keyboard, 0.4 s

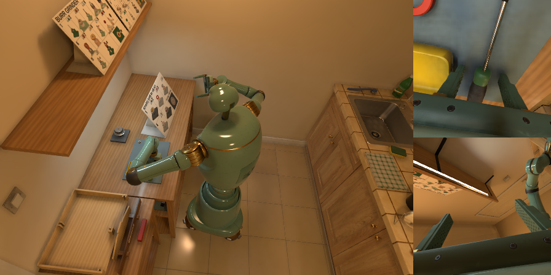R 13 1025 1268, -83 -16 -54, 18 83 -53, 110. L -250 1396 866, -2 97 -26, 100 0 -9, 60. Camera 2195, 6 77 64, 100 -7 0

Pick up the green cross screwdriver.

L> f1 x40
